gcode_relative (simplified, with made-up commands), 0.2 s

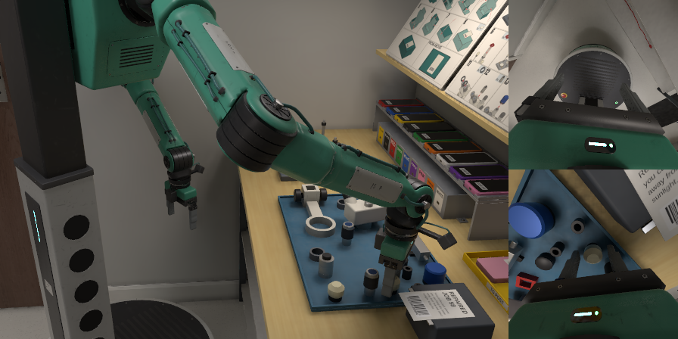R 281 -706 830, -2 2 -100, -95 -32 1, 54. L 269 46 652, 0 0 -100, 0 -100 0, 110. Base. Camera -518 -1132 1494, 62 66 -43, 73 -68 2

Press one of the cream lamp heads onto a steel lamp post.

T1 G91 G1 X0.0 Y0.0 Z0.0 A0.0 B0.0 C0.0 S13.8
